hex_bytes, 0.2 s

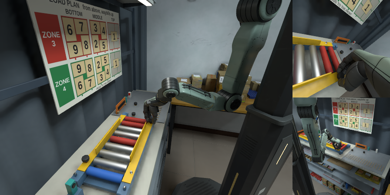R 31 439 668, -1 100 0, -44 0 90, 15, tips 10 37 148, 31 69 149, 7 74 150, -13 52 67. Base. Camera 1385, 1 41 91, 100 -2 0

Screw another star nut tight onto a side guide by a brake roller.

800800800800800800FF37B779984180D829817801826812800800800800800800
